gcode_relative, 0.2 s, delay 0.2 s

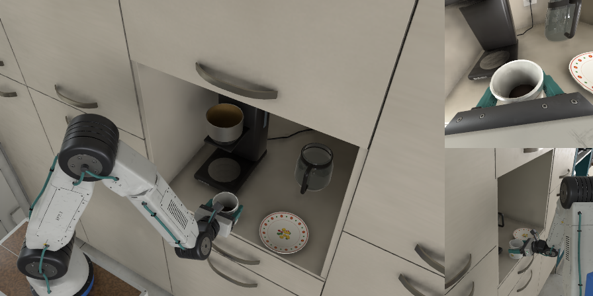R 660 -344 50, 95 8 -31, 8 -100 0, 75. Camera -72 -778 1172, 60 37 -71, 52 -85 -1

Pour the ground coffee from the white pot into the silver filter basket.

G91 G1 X12.6 Y-4.0 Z38.9 A-1.8 B-0.2 C0.7 S64.6
